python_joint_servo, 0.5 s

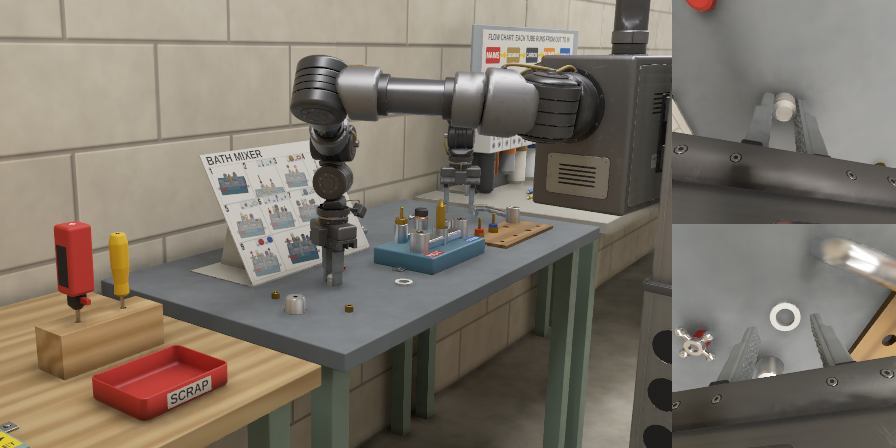R joints 94 21 -126 47 -65 25 -8, 667 -355 865, 0 -1 -100, -78 -63 0, 56. L joints 97 39 -124 101 -60 0 -131, 508 318 836, 0 0 -100, -98 20 0, 23. Torso joints 728. Base. Camera -585 1430 1304, 68 -70 -22, -72 -70 1
right.servo_j([1.638, 0.369, -2.204, 0.827, -1.138, 0.441, -0.138])
right.gripper.move(0.056)
left.servo_j([1.700, 0.684, -2.156, 1.766, -1.053, 0.005, -2.287])
left.gripper.move(0.023)
torso.move(0.728)
base.move(0.000, 0.000, 0.000)

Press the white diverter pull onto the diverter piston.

right.servo_j([1.636, 0.368, -2.206, 0.823, -1.137, 0.444, -0.141])
left.servo_j([1.778, 0.645, -2.109, 1.816, -1.128, 0.063, -2.200])
left.gripper.move(0.013)
